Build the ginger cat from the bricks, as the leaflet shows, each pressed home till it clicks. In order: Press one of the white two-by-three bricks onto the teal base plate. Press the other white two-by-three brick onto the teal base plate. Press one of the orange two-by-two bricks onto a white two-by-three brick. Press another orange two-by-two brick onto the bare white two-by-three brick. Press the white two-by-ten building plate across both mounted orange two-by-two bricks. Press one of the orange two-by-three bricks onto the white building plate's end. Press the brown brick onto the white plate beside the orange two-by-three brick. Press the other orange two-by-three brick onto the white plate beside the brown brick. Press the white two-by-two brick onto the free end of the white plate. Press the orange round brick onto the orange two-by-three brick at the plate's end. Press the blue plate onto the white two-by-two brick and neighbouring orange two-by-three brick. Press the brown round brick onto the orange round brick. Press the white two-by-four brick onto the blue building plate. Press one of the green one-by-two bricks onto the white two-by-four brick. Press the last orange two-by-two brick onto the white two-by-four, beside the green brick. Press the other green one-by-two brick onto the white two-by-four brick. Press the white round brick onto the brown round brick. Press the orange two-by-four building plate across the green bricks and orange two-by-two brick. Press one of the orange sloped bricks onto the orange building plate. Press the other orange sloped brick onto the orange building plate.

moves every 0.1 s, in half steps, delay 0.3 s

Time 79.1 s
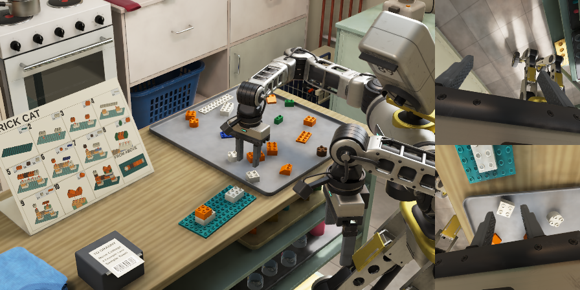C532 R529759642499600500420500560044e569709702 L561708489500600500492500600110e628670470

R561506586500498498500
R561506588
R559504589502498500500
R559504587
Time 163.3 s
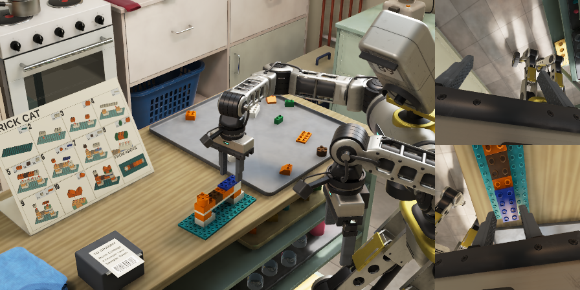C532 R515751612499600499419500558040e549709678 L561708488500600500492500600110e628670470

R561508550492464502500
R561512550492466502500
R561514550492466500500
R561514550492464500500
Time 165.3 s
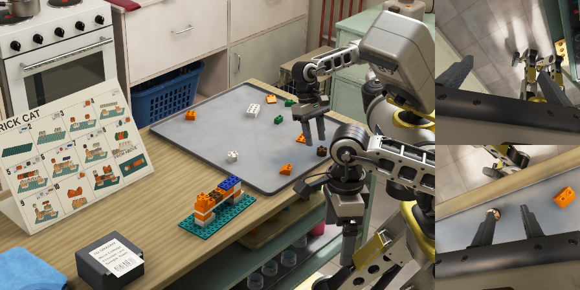C532 R582761669521594474424499435043e636702715 L561708489500600500492500600110e628670470

hold
hold
hold
R498516500
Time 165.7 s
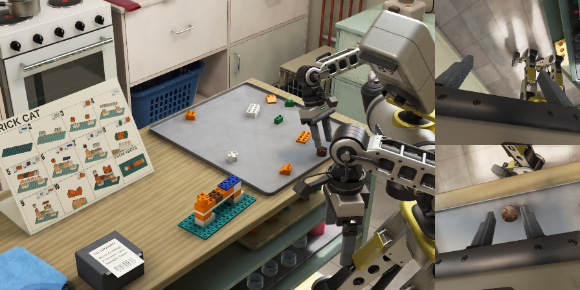C532 R586766673526593475430500428043e638701714 L561708489500600500492500600110e628670470

R494532500
R496530500
R498522500
R500512500
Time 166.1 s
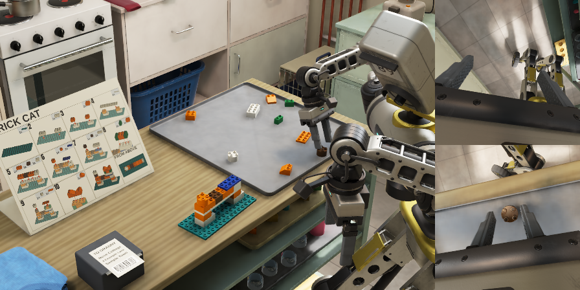C532 R586768673526593475430500428043e636701715 L561708489500600500492500600110e628670470

R500504500
hold
hold
R500500500502500500460
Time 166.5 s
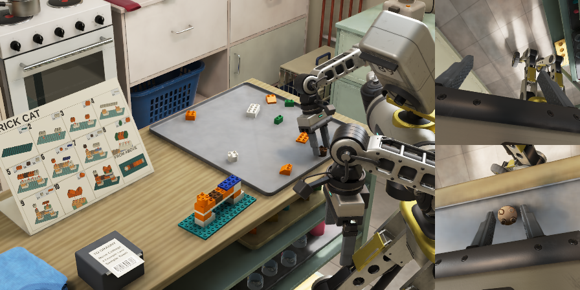C532 R586772673526593475430500428043e635701715 L561708489500600500492500600110e628670470

R500500500502500500460
R500500500500500500490
R500500500500500500490
R500490500500500500490
R500472500
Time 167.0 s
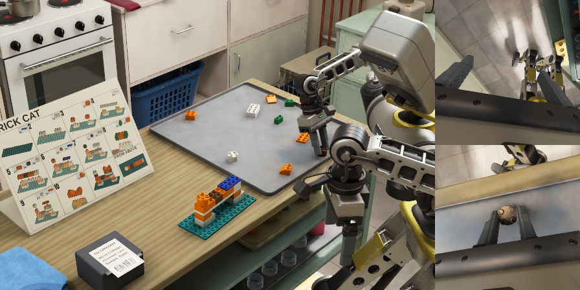C532 R586772673526594476430500428030e635701715 L561708489500600500492500600110e628670470

R491456491500506500500
R474446475500512500500
R453450457500520500500
R432464438498530500500
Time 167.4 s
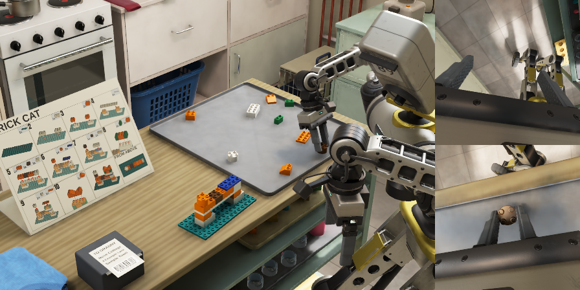C532 R585766672525594475429500430029e636701715 L561708489500600500492500600110e628670470

R422474429498536500500
R417478425500538500500
R417478425500540500500
R417478425498540502500
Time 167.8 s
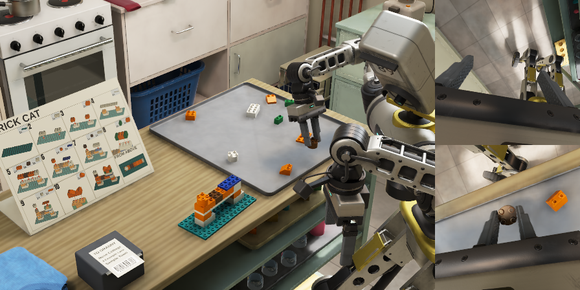C532 R572758659520594471416500445029e620706718 L561708489500600500492500600110e628670470

R417478427498538502500e395520482
R417478427500538502500e394510472
R417478427500538500500
R417478427500538500500
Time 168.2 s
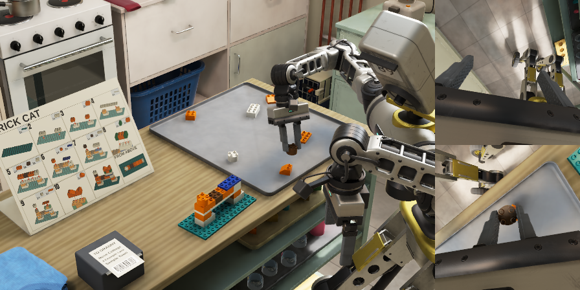C532 R554753643510593466404500472029e595711715 L561708489500600500492500600110e628670470

R415480427500540502500
R415482427500540502500
R417484427500538502500
R418488429500538502500
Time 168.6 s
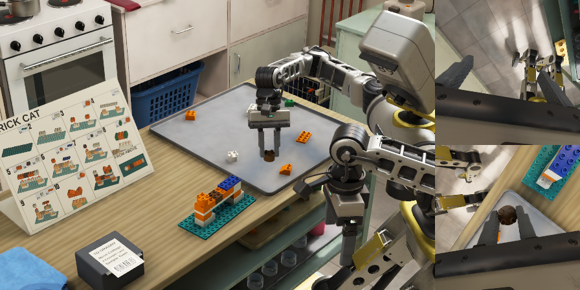C532 R536748626500594465400500500029e573712705 L561708489500600500492500600110e628670470

R416490429498538502500
R416490429498538500500
R416492431500540500500
R418494431500540502500e453482421
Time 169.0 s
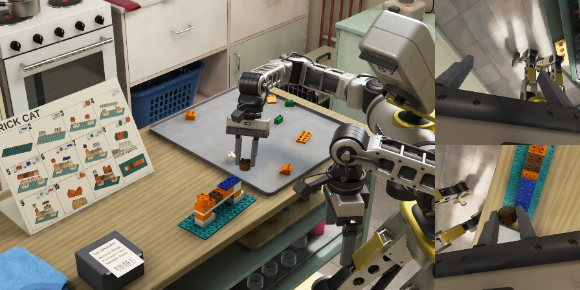C532 R518745609490594466404500528029e557711690 L561708489500600500492500600110e628670470

R426500438500534502500e461484422
R437508450500528502500e472490434
R454516465500522502500
R471520480500514502500
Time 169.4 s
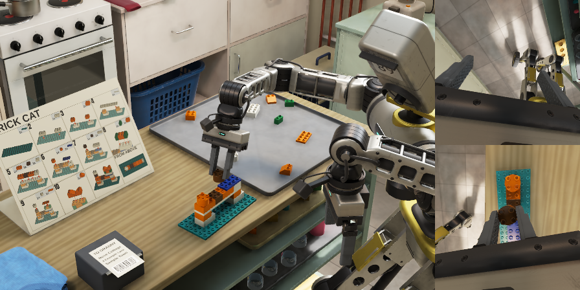C532 R501743593481594470416500554029e546708671 L561708488500600500492500600110e628669470

R483520491
R494512498500502500500
hold
R500500500
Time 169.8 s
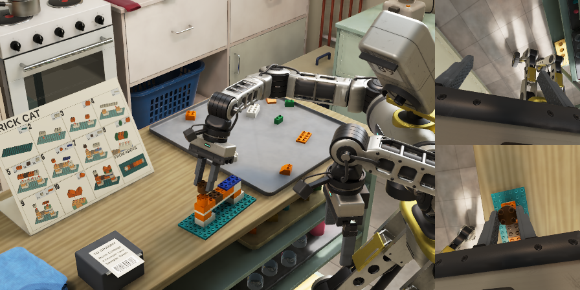C532 R494747588477593473422499563029e544708663 L561708489500600500492500600110e628670470

hold
hold
R502508500
R502512500
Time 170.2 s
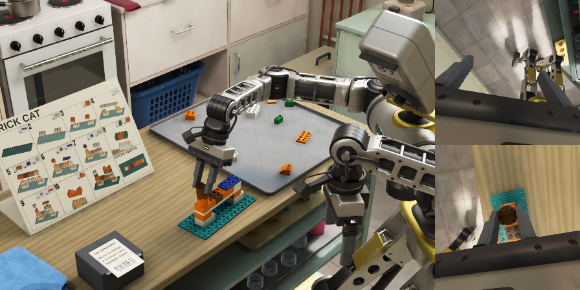C532 R494747588477593473423499563029e544708663 L561708489500600500492500600110e628670470

R502510500
hold
hold
hold
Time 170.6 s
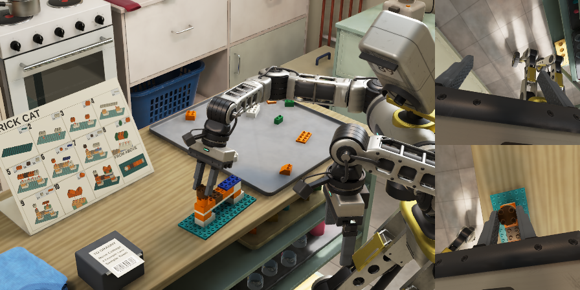C532 R494749587477593473423499563029e544709663 L561708489500600500492500600110e628670470

hold
R498502500
R498504500
R500508500
R502510500
R502516502
R502520502
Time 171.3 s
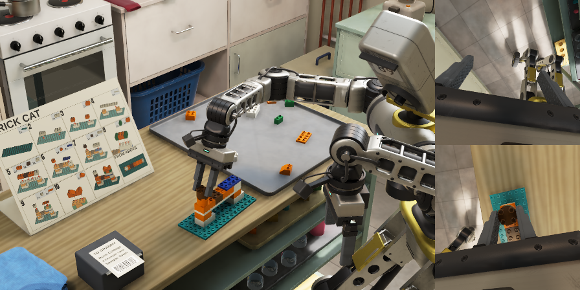C532 R494750587477593473423499563029e544710663 L561708489500600500492500600110e628670470

R502526502
R502530502
R502530504
R502536504
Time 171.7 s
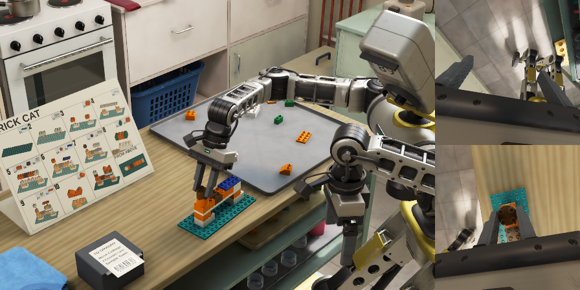C532 R494750587476593472423499563029e544710664 L561708489500600500492500600110e628670470

R502542504
R502546504
R502550506
R502552506
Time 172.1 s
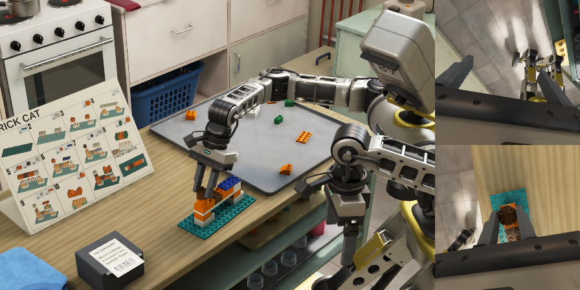C532 R494750587475592471423499563029e544711665 L561708489500600500492500600110e628670470

hold
hold
R502526504
R502506502508500494510
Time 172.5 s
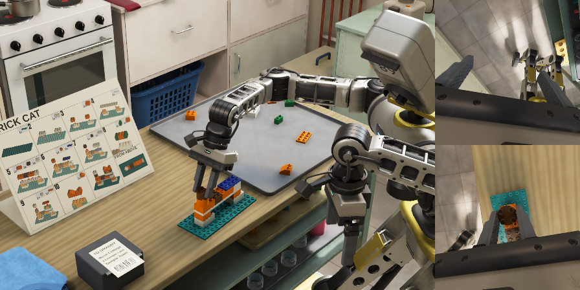C532 R494751587475592470423499563029e544711665 L561708489500600500492500600110e628670470

R500500502
hold
hold
R500496500
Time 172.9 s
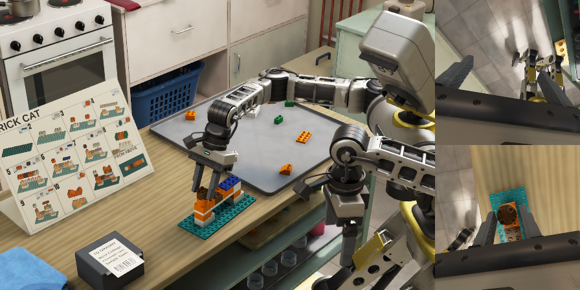C532 R494751588477593472423500563039e544711664 L561708489500600500492500600110e628670470

R500482500
R502466502
R507456520500498498500
R513456545502496498504
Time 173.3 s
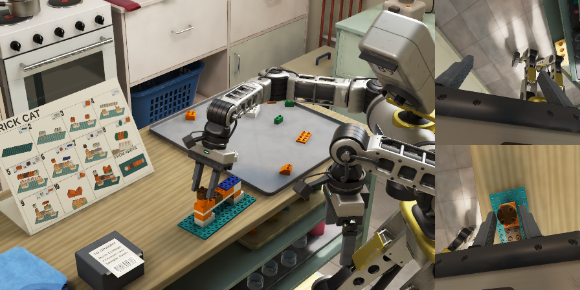C532 R494749588477593473423499563039e544709664 L561708489500600500492500600110e628670470

R520472573504494498500
R528492593506492496500
R530506602506492494500
R530514602506494494500
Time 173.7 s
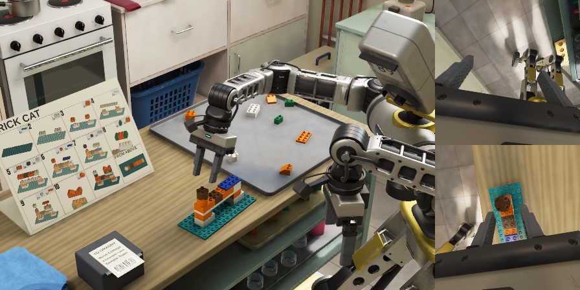C532 R497741597479594474421499561043e546706671 L561708489500600500492500600110e628670470

R530518600506494496500
R530516600506492496500
R530516602506492496500
R530518602508492496500
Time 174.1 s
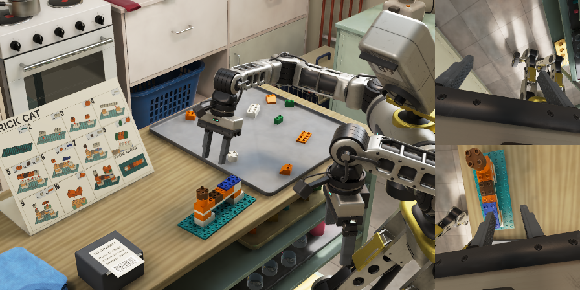C532 R503743620483596477418500557043e555708688 L561708489500600500492500600110e628670470

R530518600508492496500
R530516600506492494500
R530516602506494496500
R530516602508494496500
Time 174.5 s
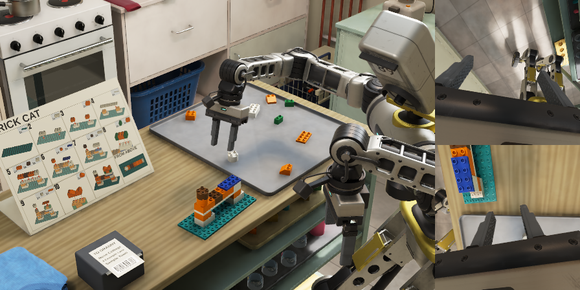C532 R509746642487597480414499552043e568710701 L561708489500600500492500600110e628670470

R530516602508492496500
R528516602506492496500
R528516602506494496500
R530516600508494496500
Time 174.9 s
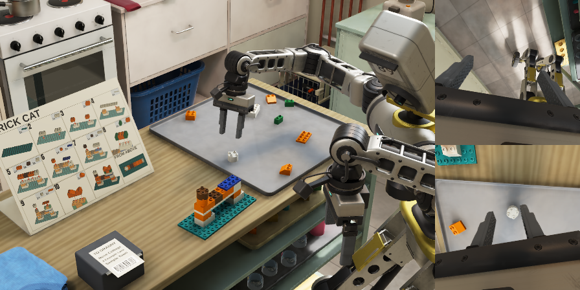C532 R515750665491598484412500547043e581711709 L561708489500600500492500600110e628670470

R530516600508492498500
R528516602506492498500
R528516602506494498500
R530516602508494498500
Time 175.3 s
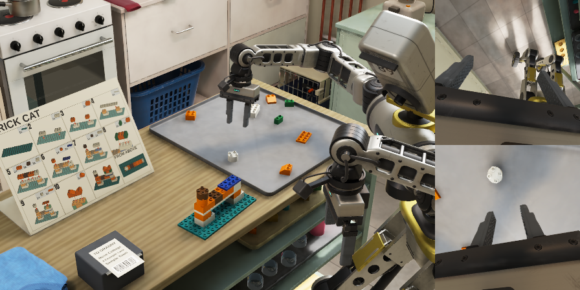C532 R521753688495599489409500542043e592711714 L561708489500600500492500600110e628670470

R530516602508492498500
R530516602508492496500
R528516602508492496500
R528516598508492498500
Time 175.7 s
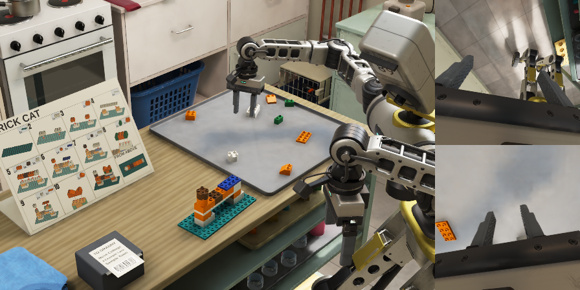C532 R527757710497600493407500537043e601710717 L561708489500600500492500600110e628670470

R525518589506494500500
R523520575506496500500
R515526551504496498500
R508528530
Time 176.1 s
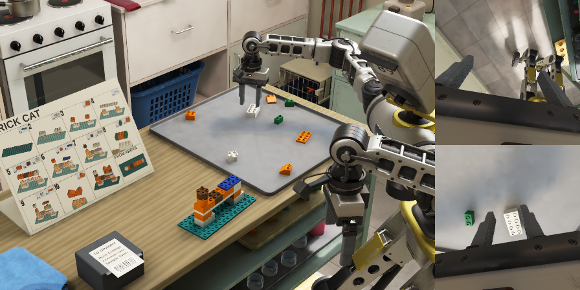C532 R533761732499600498405500532043e604710717 L561708489500600500492500600110e628670470

R503520512502500500500
hold
hold
hold
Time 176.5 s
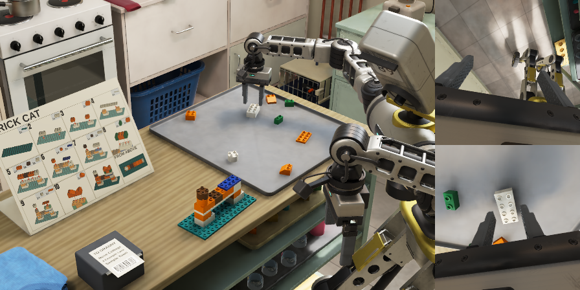C532 R535766740500600500405500530043e604710717 L561708489500600500492500600110e628670470

R500520498
R500538498500498500500
R500536500
R500524500
